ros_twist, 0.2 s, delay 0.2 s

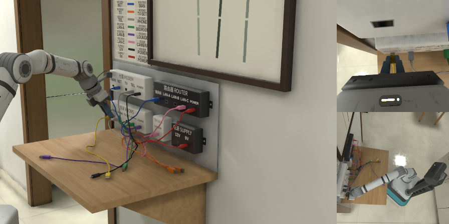R 393 656 85, 40 33 -86, 64 -77 0, 14. Base. Camera 754 -1305 564, -6 97 -23, 100 6 0

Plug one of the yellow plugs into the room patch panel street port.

twist: {linear: {x: 0.013, y: 0.012, z: 0.001}, angular: {x: 0.00, y: 0.00, z: 0.00}}
gripper: {position: 0.000}
cmd_vel: {linear: {x: 0.000, y: 0.000}, angular: {z: 0.00}}
